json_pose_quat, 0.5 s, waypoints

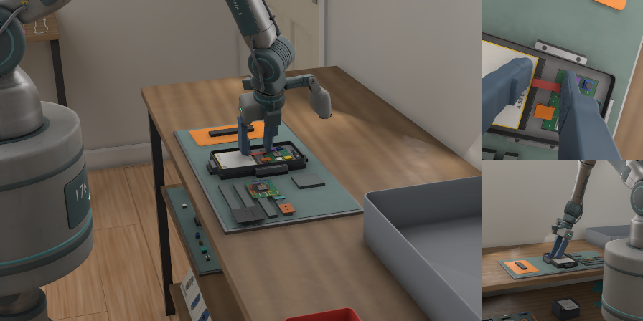R 503 300 45, -9 40 -91, 94 33 5, 37. Base. Camera 574 -1356 706, -7 92 -39, 100 6 -4
{"arm": {"position": [0.503, 0.300, 0.045], "rotation": [0.156, -0.564, -0.799, -0.140], "gripper": 0.037}, "base": [0.000, 0.000, 0.000]}

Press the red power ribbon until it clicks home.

{"arm": {"position": [0.503, 0.299, 0.054], "rotation": [0.149, -0.507, -0.841, -0.118]}}
